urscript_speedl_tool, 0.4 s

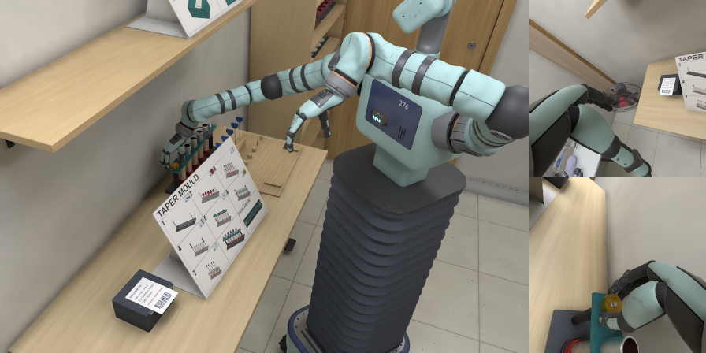R -265 941 1262, 0 100 -1, -80 -1 -60, 25, tips 13 19 105, 20 56 105, 5 57 105. L 117 516 801, 0 100 0, 86 0 51, 81, tips 13 10 103, 18 -89 104, 3 -90 105. Base. Camera 1067, 3 61 79, 100 -5 0

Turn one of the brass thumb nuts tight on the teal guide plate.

speedl(in_tool([0.001, 0.000, 0.000, 0.01, 0.00, 1.31]), a=5) # right
rq_move(239) # right
set_thumb([0.012, 0.084, -0.043]) # right
set_index([-0.007, -0.046, -0.018]) # right
set_middle([-0.003, -0.042, -0.022]) # right
speedl(in_tool([0.000, 0.001, 0.000, 0.00, 0.00, 0.00]), a=5) # left
rq_move(0) # left
set_thumb([0.000, 0.000, 0.000]) # left
set_index([0.000, 0.000, 0.000]) # left
set_middle([0.000, 0.000, 0.000]) # left
set_base([0.000, 0.000, 0.000])
